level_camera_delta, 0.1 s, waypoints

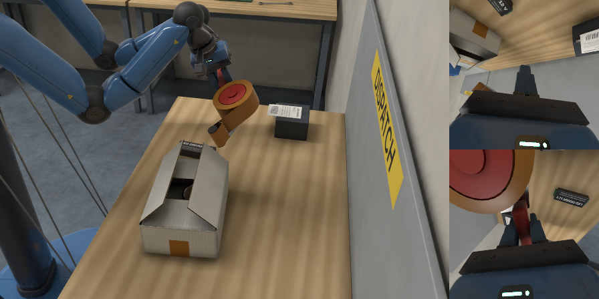R 3 553 1042, 40 91 14, -91 41 -1, 26. L 1 611 1171, 37 73 -58, 84 0 54, 0. Base. Camera 837, 0 59 81, 100 0 0

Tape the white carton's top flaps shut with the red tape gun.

R503501500500500500474 L503501501500500500501 B441477534
